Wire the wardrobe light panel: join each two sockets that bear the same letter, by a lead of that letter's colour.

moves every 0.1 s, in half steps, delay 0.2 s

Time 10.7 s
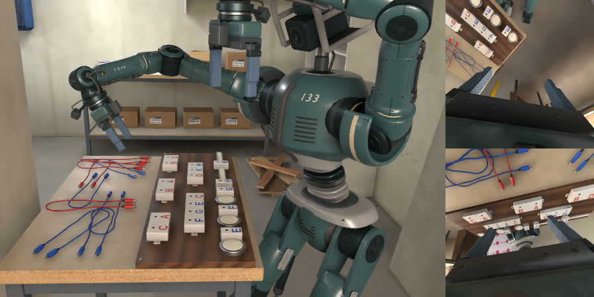C518 R430594542550586504492500600110e457539590 L505537451500600500555500417110e576499435

hold
hold
R501500497
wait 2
R500504500500500500460 L503502496500500500460
R498524501501500497460 L512514483500500500460
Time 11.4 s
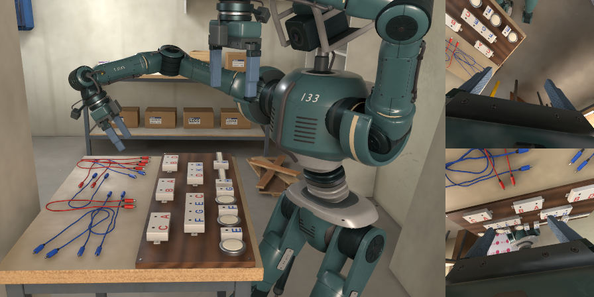C518 R430594541550586504492500600110e457539590 L505537451500600500555500417110e576499435

R499546503502500495460 L525530465500500500460
R501568502503500487460 L540546445500500500460
R501584502503498483460 L549558431500500500460
R500592500502500481460 L551562428500498500460e557550439
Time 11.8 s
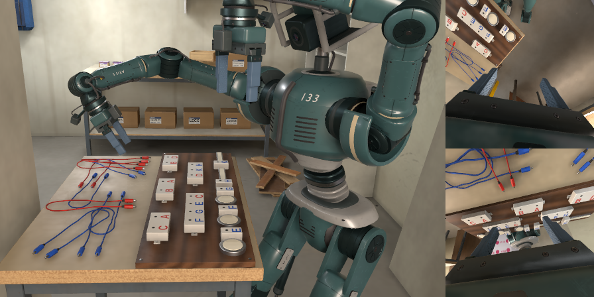C518 R430601542553585505492500600083e455544588 L509542446500600500555500417082e583502428

R500590500502500481460 L553562427500496500460e557552445
R501576502502500486465 L554560429500494500467e557560449
R501560502501500493500 L553560427500492500500e555568453
R500544500e497534490 L553558427500492500500
